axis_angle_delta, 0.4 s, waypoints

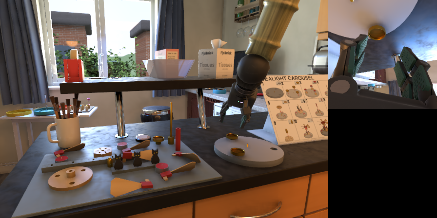R 521 -678 117, 28 -54 -79, 96 16 23, 62. Base. Camera 390 101 311, 47 -86 -21, -88 -48 0

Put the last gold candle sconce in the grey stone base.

position: -0.3 6.6 3.7; rotation: 0.33 -0.40 -0.85 42.0
base: 0.0 0.0 0.0
